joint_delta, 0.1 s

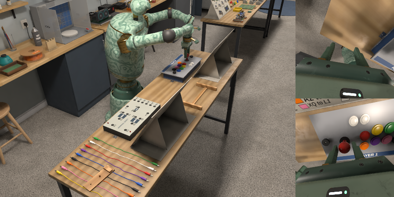R joints 120 5 -105 84 -101 93 -118, 513 30 100, 0 1 -100, -25 -97 -1, 44. L joints 105 56 -87 110 129 -114 91, 498 269 92, -1 0 -100, -2 -100 0, 60. Torso joints 207. Base. Camera 698 -1941 1035, -21 80 -56, 97 22 -5

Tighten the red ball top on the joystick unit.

R499499502498498503563466 B500500500
